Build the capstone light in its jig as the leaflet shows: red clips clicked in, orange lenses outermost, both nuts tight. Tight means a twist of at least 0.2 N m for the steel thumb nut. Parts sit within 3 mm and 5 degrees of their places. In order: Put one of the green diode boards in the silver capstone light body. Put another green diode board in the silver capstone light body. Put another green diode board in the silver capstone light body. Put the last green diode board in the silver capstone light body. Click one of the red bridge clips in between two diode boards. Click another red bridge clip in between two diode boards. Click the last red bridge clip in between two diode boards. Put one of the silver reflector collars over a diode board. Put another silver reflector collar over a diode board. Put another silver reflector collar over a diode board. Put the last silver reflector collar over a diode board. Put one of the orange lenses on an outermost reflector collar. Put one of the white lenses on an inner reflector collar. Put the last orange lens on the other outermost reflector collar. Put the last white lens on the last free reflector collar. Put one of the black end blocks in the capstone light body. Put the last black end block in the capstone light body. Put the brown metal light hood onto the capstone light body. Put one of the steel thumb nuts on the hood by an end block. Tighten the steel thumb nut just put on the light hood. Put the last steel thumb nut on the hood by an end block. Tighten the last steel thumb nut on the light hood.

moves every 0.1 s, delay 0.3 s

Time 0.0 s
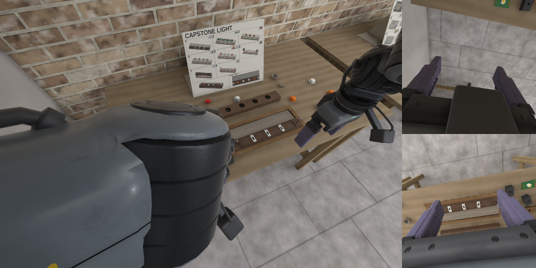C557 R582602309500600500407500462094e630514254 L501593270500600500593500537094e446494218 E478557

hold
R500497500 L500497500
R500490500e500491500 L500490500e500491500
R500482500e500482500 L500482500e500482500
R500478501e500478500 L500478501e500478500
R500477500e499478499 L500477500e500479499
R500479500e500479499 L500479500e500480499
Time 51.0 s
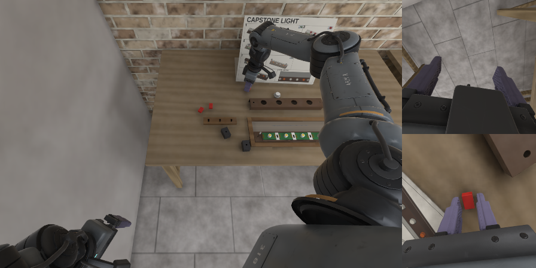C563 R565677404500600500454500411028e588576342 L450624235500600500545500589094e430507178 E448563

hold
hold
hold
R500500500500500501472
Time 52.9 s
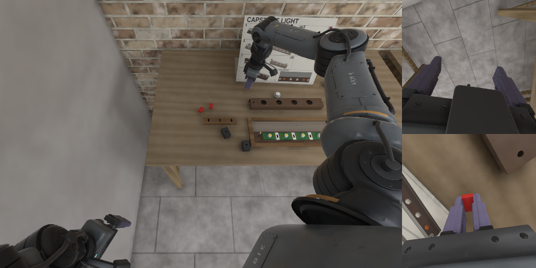C563 R566667403500600500456500410017e594572340 L450624235500600500545500589094e430507178 E448563

R535499460500493500500
R536501460500494500500
R536501460499494500500
R536500460499493500500
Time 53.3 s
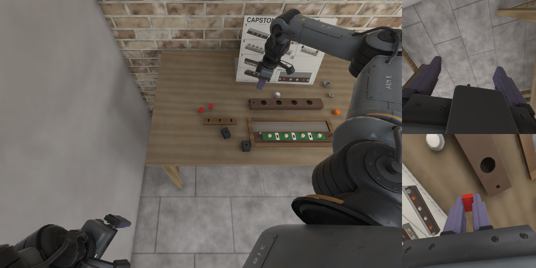C563 R579660389500600501467501406017e615568329 L450624235500600500545500589094e430507178 E448563

R535500460499493500500
R536500460499494500500
R536500461500494501500
R536500461500493501500e525493457
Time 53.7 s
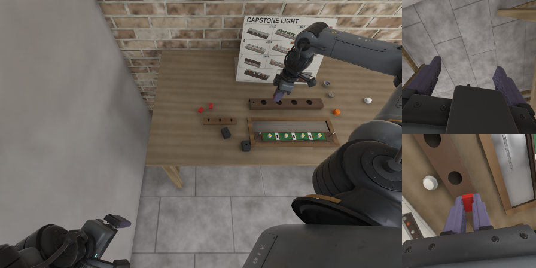C563 R595661371500600500477500403017e631564314 L450624235500600500545500589094e430507178 E448563

R535501461500493500500e522493457
R535501461500494500500e517491459
R535500460499494500500e515489457
R535503461499493500500e512491458
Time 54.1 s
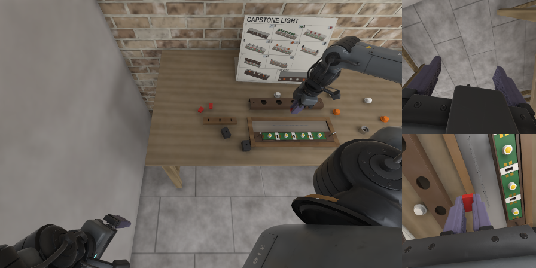C563 R611660353500600500487500401017e643560295 L450624235500600500545500589094e430507178 E448563

R529514468500493500500e507496470
R521525477500494500500e504502483
R511526488500496500500e502508495
R504520496
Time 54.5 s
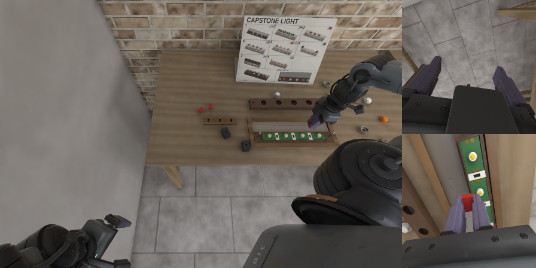C563 R626664337500600500497500400017e648557278 L450624235500600500545500589094e430507178 E448563

R500511500
hold
hold
R500500500
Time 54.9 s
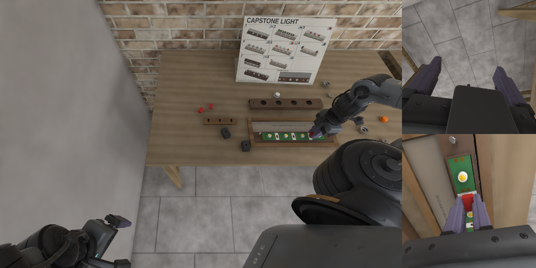C563 R629673334500600500501500400017e648560277 L450624235500600500545500589094e430507178 E448563

hold
R500502501
R500504503
R500504502
R500504501
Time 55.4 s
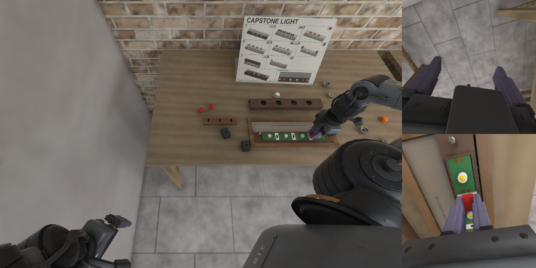C563 R629673334500600500501500400017e648560277 L450624235500600500545500589094e430507178 E448563

R500505500
R500504500
R500502500
hold
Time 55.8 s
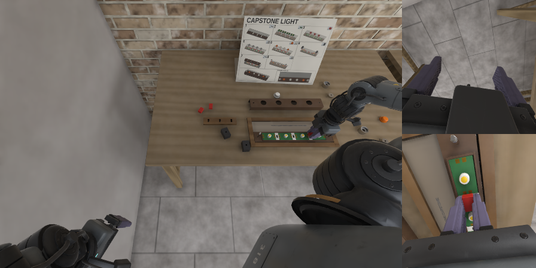C563 R629675335500600500501500400017e648561279 L450624235500600500545500589094e430507178 E448563

hold
R500503500500501500500
R500506500
R500507500
R500508500
